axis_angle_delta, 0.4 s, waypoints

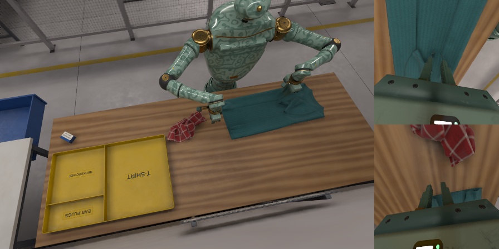R 474 -239 127, 1 1 -100, -100 -4 -1, 22. L 381 256 138, 0 -1 -100, -100 -5 0, 22. Base. Camera 943 -457 1137, -42 5 -91, 18 98 -3

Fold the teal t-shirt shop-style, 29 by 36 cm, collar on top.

right position: -0.6 0.2 0.0; rotation: 0.03 0.02 -1.00 2.0
left position: 0.8 -1.0 0.0; rotation: 0.03 0.02 1.00 2.5; gripper: 2.5
base: 0.0 0.0 0.0
